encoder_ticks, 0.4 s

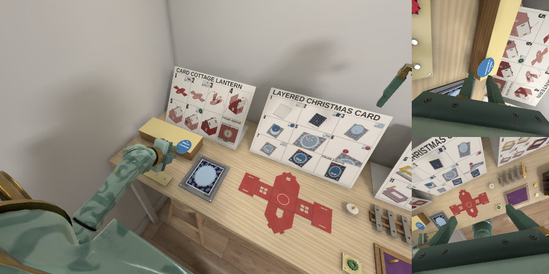R joints 90 -17 42 44 55 164 100, 604 -215 418, 0 0 -100, -17 -99 0, 110. L joints -10 21 9 110 39 -59 104, 449 373 96, 76 0 -65, 65 -1 76, 28. Torso joints 440. Base. Head 29 46. Camera 106 39 659, 61 33 -72, 48 -88 0
3074,1854,2524,2544,2676,3918,3184,110,1937,2282,2154,3304,2494,1378,3227,28,440,0,0,2048,2374,2569

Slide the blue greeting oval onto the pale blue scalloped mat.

3072,1855,2522,2545,2679,3917,3186,110,1933,2284,2158,3298,2496,1395,3216,28,441,0,0,2048,2374,2569
